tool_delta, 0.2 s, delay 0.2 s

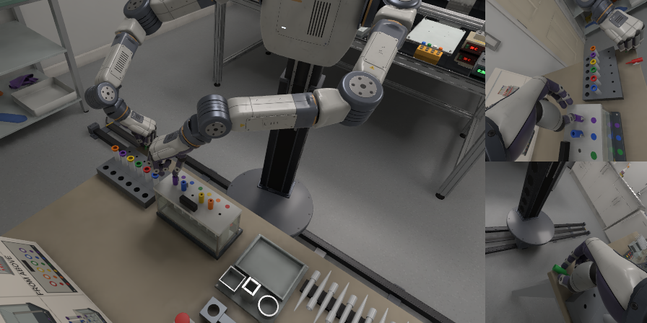R -255 778 834, 0 100 0, 100 0 6, 3, tips 15 33 124, 17 58 126, 6 44 69, -10 41 61, -21 41 55. L -131 623 575, -4 100 -5, 99 3 -12, 16, tips 15 -31 125, 24 -62 125, 6 -62 125, -10 -41 66, -22 -39 60. Camera 1593, 6 71 70, 100 -9 0

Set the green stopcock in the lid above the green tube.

R477505453496511516497t501508498i501492498m500500499r500501499l501500500 L518493471521501471510t500505499i500494500m500495500l500500500
